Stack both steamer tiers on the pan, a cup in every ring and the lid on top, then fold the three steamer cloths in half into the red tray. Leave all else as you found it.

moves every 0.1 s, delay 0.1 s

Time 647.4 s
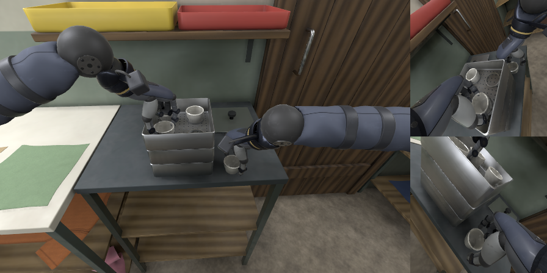C540 R522599337500600500460500592041t515509624i515585625m506543574r490540566l478539559e611543295 L477571341500600500434500425028t514484624i515426626m506455564r490457558l478459552e390549294 E500540

hold
Rt500504500i500495500 Lt501494500i501506499
Rt500505500i500494500 Lt500498500i500502500
Ri500494500 Lt500501500i500499500
R500500500t500504500i500495500 Lt500502500i500498500
Rt500503500i500495500 Lt500503500i500497500
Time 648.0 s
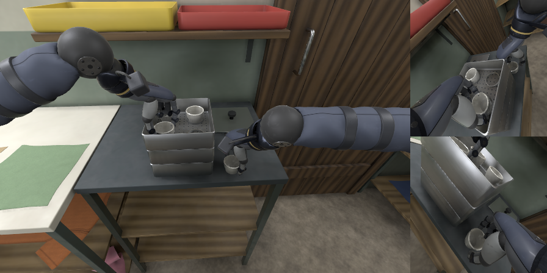C540 R522599337500600500460500592034t515513624i515579625m506543574r490540566l478539559e611543295 L477571341500600500434500425030t514485624i515425626m506455564r490457558l478459552e390549294 E500540

Rt500503500 Lt500504500i500496500
Rt500504500i500496500 Lt500505500i500493500m500501504r500502503l500501502
Rt500504500i500496500 Lt501502500m500501507r500502504l501503503
Rt500504500i500499500 Lm500501507r500500504l500501503
Ri500497500 Li500499500m500500506r500500504
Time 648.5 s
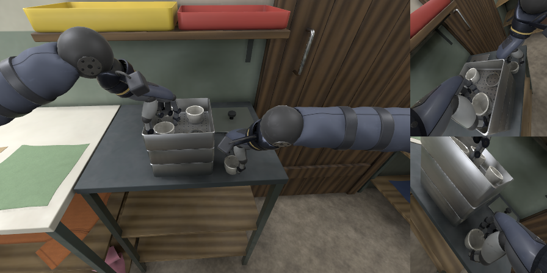C540 R522599337500600500460499592028t515517624i515575625m506543574r490540566l478539559e611543295 L477571341500600500434500425038t515490624i515417626m506456570r490459561l478461555e390549294 E500540

Rt501507499i501493499m500500498r500500498l501500498 Lr500499503l500500502
Rt501511498i501489498m500500497r500500497 Lr500500502
Rm500500497l501501497 Lm500500501r500500502
Rt500511498i501488498m500500497r500500497 Lr500501502l500500502
Rm500500497r500500497l501500498
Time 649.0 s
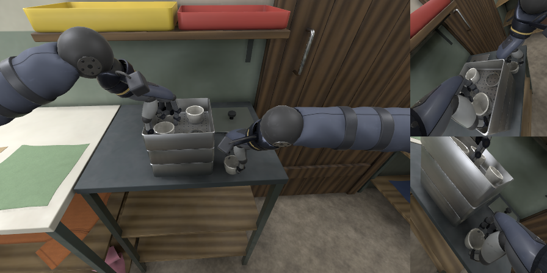C540 R522599337500600500460500592026t515518624i515574625m506543570r490540563l479540556e611543295 L477571341500600500433500425038t515489624i515417626m506456574r490459565l478461557e390549294 E500540

Rm500500497l500500498
Rm500500497r500500497l500500498 Ll501500501
R500499500 Ll501500501
R500495500t501510499i501491499m500500497r500501497l500501498 L500496499
R501490500t501509499m500500497l500501498 L500491499
